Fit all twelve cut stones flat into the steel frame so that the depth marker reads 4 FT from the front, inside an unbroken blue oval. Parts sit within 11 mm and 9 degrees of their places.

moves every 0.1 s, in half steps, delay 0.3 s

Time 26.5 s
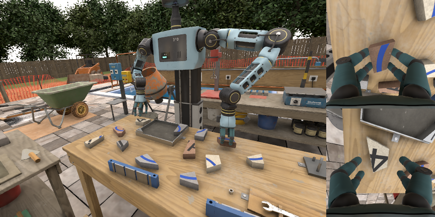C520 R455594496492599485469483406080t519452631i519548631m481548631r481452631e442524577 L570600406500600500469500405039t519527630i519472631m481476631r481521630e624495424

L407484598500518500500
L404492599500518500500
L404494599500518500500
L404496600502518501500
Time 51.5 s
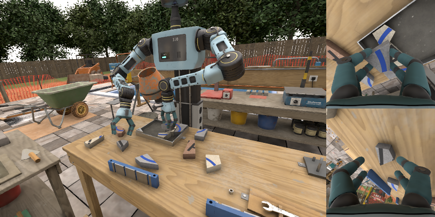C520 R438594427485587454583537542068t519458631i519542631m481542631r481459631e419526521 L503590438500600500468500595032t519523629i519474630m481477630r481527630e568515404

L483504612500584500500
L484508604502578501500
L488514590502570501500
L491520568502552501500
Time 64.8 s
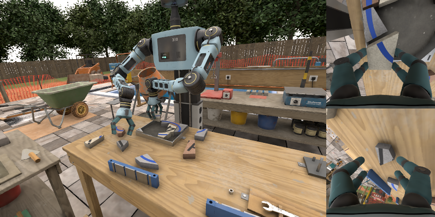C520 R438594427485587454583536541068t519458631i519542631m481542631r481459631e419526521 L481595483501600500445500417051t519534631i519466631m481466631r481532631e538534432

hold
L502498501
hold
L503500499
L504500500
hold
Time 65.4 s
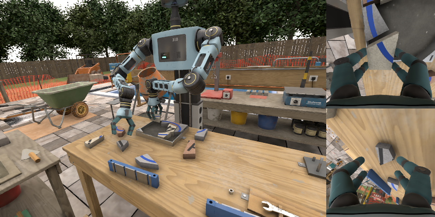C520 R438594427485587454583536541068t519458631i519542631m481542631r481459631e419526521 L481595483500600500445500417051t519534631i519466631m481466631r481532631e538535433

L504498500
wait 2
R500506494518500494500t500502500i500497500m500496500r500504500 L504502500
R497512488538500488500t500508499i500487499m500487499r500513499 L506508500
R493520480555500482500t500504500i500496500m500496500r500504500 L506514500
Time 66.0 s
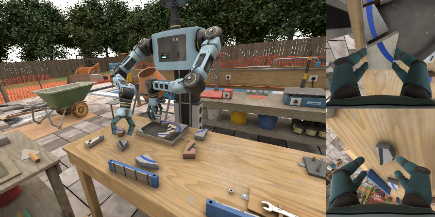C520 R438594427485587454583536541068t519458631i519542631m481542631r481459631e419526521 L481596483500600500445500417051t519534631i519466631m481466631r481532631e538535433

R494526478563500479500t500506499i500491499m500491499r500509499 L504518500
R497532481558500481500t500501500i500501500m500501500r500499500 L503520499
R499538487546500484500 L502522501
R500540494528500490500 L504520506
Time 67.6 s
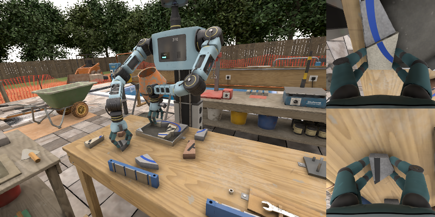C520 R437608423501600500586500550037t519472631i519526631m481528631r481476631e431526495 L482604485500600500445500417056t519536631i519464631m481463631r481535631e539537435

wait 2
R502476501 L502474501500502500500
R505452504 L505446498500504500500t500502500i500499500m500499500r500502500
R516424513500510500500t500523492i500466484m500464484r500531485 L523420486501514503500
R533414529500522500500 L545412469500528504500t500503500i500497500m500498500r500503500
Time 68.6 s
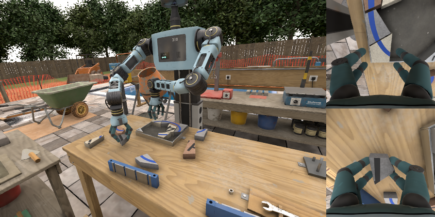C520 R439598425501600500589500546037t519473630i519526631m481527631r481476630e427524499 L485593483499600501439499421063t519540631i519461631m481460631r481540631e541534429

R603492595501570498500 L631494410487578510500e633412417
R603496595501570498500 L629498411485578500500t499501500m500498500r500502500e625404435
R603500595501570498500 L626498412488578482500
R599504594501570498500 L622500410491578470500t500501500i500499500
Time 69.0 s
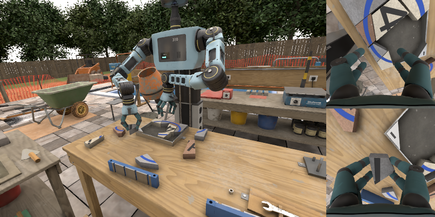C520 R453590438499600499599501514036t519473630i519526631m481527631r481476630e424527509 L503586469486599501414488450069t519543631i519458631m481458631r481542631e560525411

R594512587501564498500 L616504404494580474500
R580518577501554498500 L609510400496578483500e633422513
R561526556501540498500 L604520418497570492500e646450540
R540528539501526498500 L598530442495558496500e633474556
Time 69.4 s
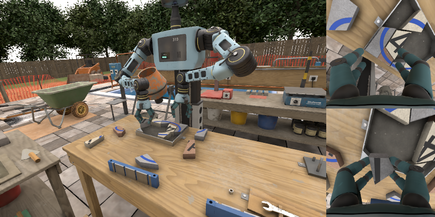C520 R470590455499600499596500473036t519473630i519526631m481527631r481476630e427533518 L525585454491600499401491495072t518544631i519456631m481456631r481544631e580509402

R520520519 L575536466492540499500e592494550
R507510509 L547536481490524502500e547502533
L520526493
R499500502500500500500
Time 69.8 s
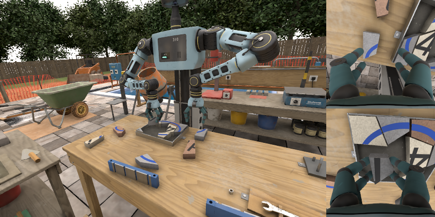C520 R482594465500600499585500448036t519473630i519526631m481527631r481476630e432539524 L543588439497600500407498537072t519545631i519456631m481456631r481544631e603499407

R499498502
hold
hold
hold
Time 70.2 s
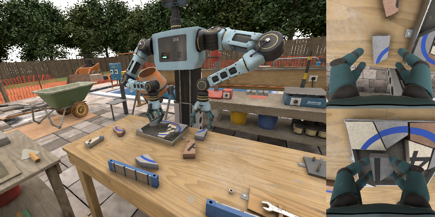C520 R483596466500600500584499446036t519473630i519526631m481527631r481476630e433539525 L549593436496600496412498547072t519545631i519456631m481456631r481544631e610499411

hold
R497500503 L497498503
hold
hold
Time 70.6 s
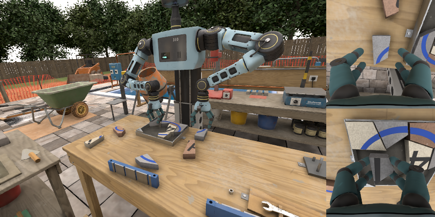C520 R483596466500600500584500446036t519473630i519526631m481527631r481476630e433539525 L549594437496600496411499546072t519545631i519456631m481456631r481544631e610499411

hold
hold
R499502502 L498516499503500497500t500497500i500504500m500504500r500495500
R499508502 L496534498507500494500t500487500i500519499m500518499r500481499
R499516502 L496548498507500494500t500495500i500505500m500504500r500495500
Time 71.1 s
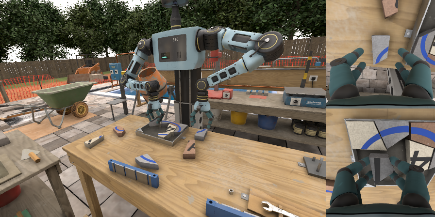C520 R482596466500600500584500446036t519473630i519526631m481527631r481476630e433539525 L549593437496600496411499546072t519545631i519456631m481456631r481544631e609499410

R499518502 L496550500506500496500t500495500i500506500m500506500r500494500
R501520503 L497548501503500497500t500502500i500496500m500496500r500505500
R501522503 L499542502
R500522504 L501532503r500503500
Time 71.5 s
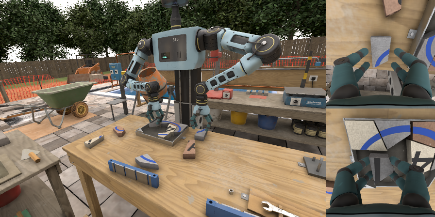C520 R482598466500600500584500446036t519473630i519526631m481527631r481476630e433540525 L548599436499600499411500546055t519537631i519466631m481465631r481534631e606501409

R502520505 L501520503t500494500i500506500m500507500r500493500
R504518506 L501510503t500488500i500512500m500512500r500488500
R504516506 Lt500488500m500512500
R503512503 Lt500494499i500511498m500510498r500490498
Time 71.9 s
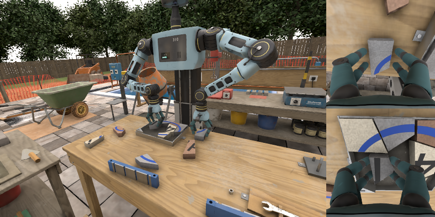C520 R482602466500600500584500446036t519473630i519526631m481527631r481476630e434540526 L548606436500600500411500546058t519538631i519463631m481463631r481537631e602505408

R501508503 Lt500483495i500529491m500528491r500473491
Lt500471488i500544478m500544478r500458479
Lt500469487i500546476m500546476r500455477
Lr500456477
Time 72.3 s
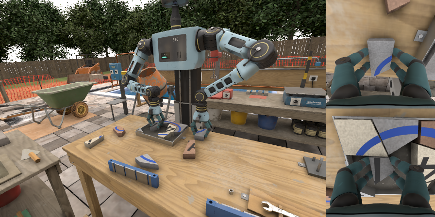C520 R483605467500600500584500446036t519473630i519526631m481527631r481476630e435541526 L548607436500600500411500546046t519531632i519469631m481469631r481530631e602506408

Rt500515496i500475491m500474491r500523492 Lm500545477
Rt500499500i500499500m500499500r500499500
R499500502t500498500i500502500m500502500r500498500
Rt500497500i500504500m500503500r500497500
hold
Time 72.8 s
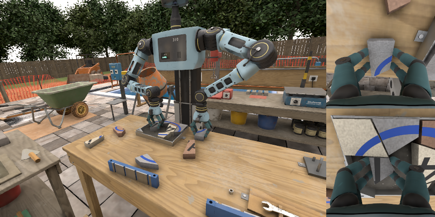C520 R483605467500600500584500446037t519472630i519526631m481527631r481476630e435541526 L548607436500600500411500546044t519530630i519470631m481471631r481528631e602506408

R501498503i500501500
hold
Rt500501500
hold
hold
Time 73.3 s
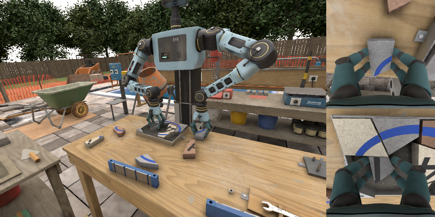C520 R483605467500600500584500446045t519469630i519530631m481531631r481472631e435541526 L548607436500600500411500546044t519530630i519470631m481470631r481528631e602506408

R499474502m500501500 L499478502
R496448500t500499500i500502500m500502500r500498500 L497458501
R478420495497502501500 L487432501
R456410490494502500500t500496500i500505500m500503500r500494500 L472420499500502500500
R422418480480502502500t500496501m500503500r500494500 L443426496500506500500e470480479
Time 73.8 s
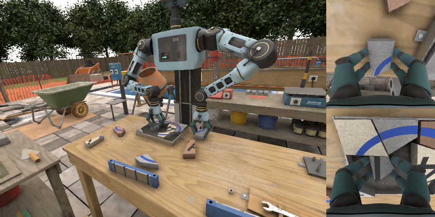C520 R483603467500600500584500446044t519470630i519530631m481531631r481472631e435541526 L548606436500600500411500546044t519530630i519470631m481470631r481528631e602506408

R392438472465502505500t500495501i500505500m500504500r500493500 L415442490500508500500
R371462467450504511500i500504500 L393462487498508499500
R361480465445504518500t500496500i500504500m500504500r500495500 L384478486498508499500
R361492463451504525500i500503500 L384492488499510502500
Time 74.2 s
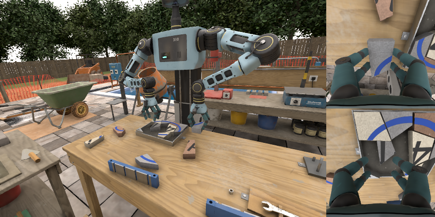C520 R475589464500600493584496445052t519466631i519534631m481534631r481467631e429536527 L542594435500600500412500548044t519530630i519470631m481470631r481528631e603501407

R362496462463504526500t500496500i500504500m500504500r500496500 L385500489499510502500
R361500459479506524500 L396508489499510502500
R360500456490506520500 L409514490499508502500
R360500456497508518500 L434520492
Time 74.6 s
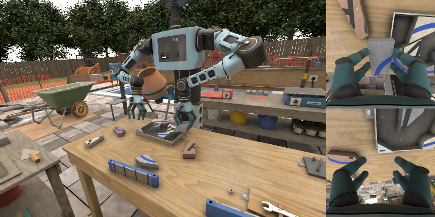C520 R451586457490593464583488446060t519462631i519538631m481538631r481462631e419526541 L523591433500600500415500553044t519530630i519470631m481470631r481528631e586503401

R360500456500508515500 L458524496
R361502459502508516500 L481518499499502502500
R366508459501506513500
R377518461502506512500
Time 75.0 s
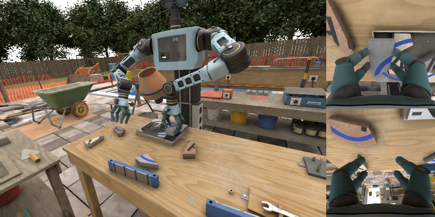C520 R426586449478589459582494444065t519459631i519540631m481540631r481460631e415520543 L508594430500600500417500556044t519530630i519470631m481470631r481528631e571507400

R395528467501504509500
R425538477500504506500
R457540488
R482530497
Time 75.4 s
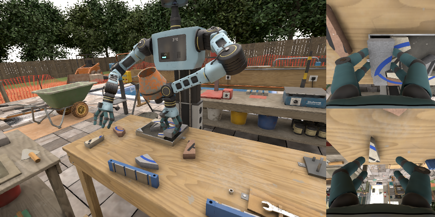C520 R403588441470587461580501441065t519459631i519540631m481540631r481460631e414519538 L506595430500600500418500557044t519530630i519470631m481470631r481528631e568508401

hold
R502504501499500502500
hold
hold
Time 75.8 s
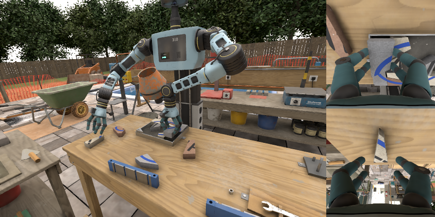C520 R395594439468587461580502440065t519459631i519540631m481540631r481460631e415521533 L506596430500600500418500557044t519530630i519470631m481470631r481528631e569508400

Lt499471489m500545476
hold
hold
R504498502 L504496500
hold
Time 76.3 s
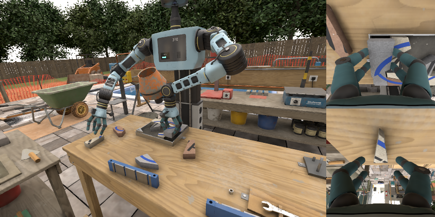C520 R395594439468586461580502440065t519459631i519540631m481540631r481460631e415522533 L506596430500600500418500557044t519530630i519470631m481470631r481528631e569508401

hold
L502498501
R502498501
hold
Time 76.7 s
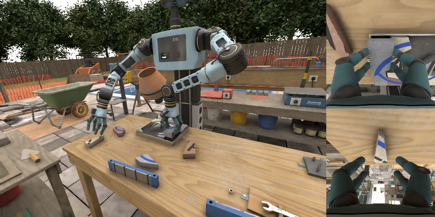C520 R395594439468586461580502440065t519459631i519540631m481540631r481460631e415522533 L506595430500600500418500557044t518530630i519470631m481470631r481528631e569508400

R499500497509500493500t500503500i500496500m500496500r500504500 L501500503
R494506493523502481500t500507500i500490500m500490500r500511500 L502506501500498500500
R489514489539502469500t500504500i500494500m500494500r500506500 L502512501
R487524484549500460500t500514498i500479497m500479497r500521497 L500518500
R488530482551500456500t500502500i500501500m500501500r500499500 L500518500
R491538485544500462500i500504500 L502516501
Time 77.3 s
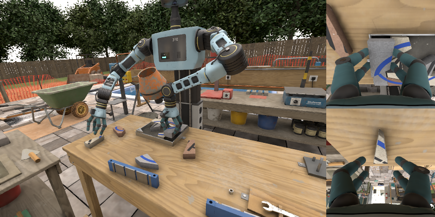C520 R395595439471589465580503439059t519462631i519537631m481537631r481463631e415522530 L506596430500600500418500557044t518530630i519470631m481470631r481528631e569508401

R497540492531500472500t500495501 L504514502
R500540500 L504514502
R503534503 L503512503t500485496i500526492m500525492r500476492
R502526505 Lt500499500i500499500m500500501r500499500
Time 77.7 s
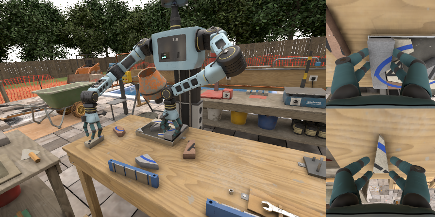C520 R393600436494600493580501440046t519468631i519530631m481530631r481470630e419521510 L506599430500600500417500556044t518530630i519470631m481470631r481528631e568510401

R500516504t500512500i500488500m500488500r500512500 Lt500502500i500498500m500498500r500502500
Lt500503500i500497500m500498500r500503500
Rt500512500i500488500m500488500r500512500 Lt500502500m500499499r500502500
Rt500511500i500488500m500500499r500499500 Lt500501500r500503500
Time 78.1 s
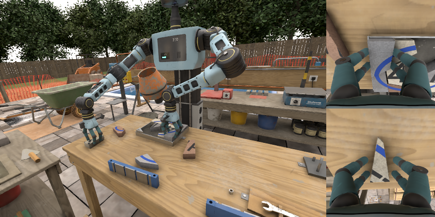C520 R393607436500600500580500440052t519466631i519534631m481534631r481466631e425521499 L506602430500600500417500556046t518531630i519469631m481469631r481529631e568511402

Rt500503499i500496499m500493498r500506498
Rt500511495i500482493m500476492r500523492 Lt500500501m500499500
Rt500521488i500466481m500460481r500540481
Rt500527484i500459473m500453472r500547472
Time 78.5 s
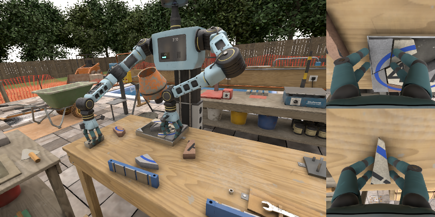C520 R393608436500600500580500440025t519480631i519521631m481528632r481472632e425522498 L506602430500600500417500556050t518533630i519467631m481467631r481532631e568511402

Rt500526486
Rm500454473r500546473
Lt500501500
hold
